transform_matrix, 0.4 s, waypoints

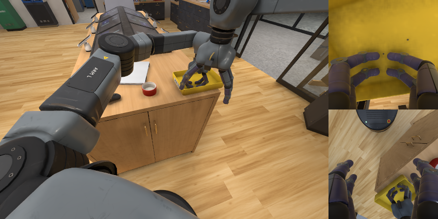R 530 76 183, 0 0 -100, 0 100 0, 151, tips 22 -87 176, 22 87 176, -22 87 176, -22 -87 176. L 774 171 3, 0 0 -100, 50 -87 -1, 16, tips 22 17 156, 22 -18 156, -22 -18 156, -22 17 156. Camera 120 38 484, 59 32 -74, 47 -88 0
right matrix: -1.000 0.001 -0.001 0.530 0.001 1.000 0.000 0.076 0.001 0.000 -1.000 0.183; gripper: 0.151; thumb: 0.022 -0.087 0.176; index: 0.022 0.087 0.176; middle: -0.022 0.087 0.176; ring: -0.022 -0.087 0.176
left matrix: 0.868 0.496 -0.002 0.774 0.496 -0.868 0.005 0.171 0.001 -0.005 -1.000 0.003; gripper: 0.016; thumb: 0.022 0.017 0.156; index: 0.022 -0.018 0.156; middle: -0.022 -0.018 0.156; ring: -0.022 0.017 0.156

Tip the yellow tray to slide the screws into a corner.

right matrix: -1.000 0.000 0.000 0.529 0.000 1.000 0.000 0.076 0.000 0.000 -1.000 0.184
left matrix: 0.868 0.496 0.001 0.774 0.496 -0.868 0.003 0.171 0.003 -0.002 -1.000 -0.002; gripper: 0.014; thumb: 0.022 0.015 0.156; index: 0.022 -0.015 0.156; middle: -0.022 -0.016 0.156; ring: -0.022 0.015 0.156
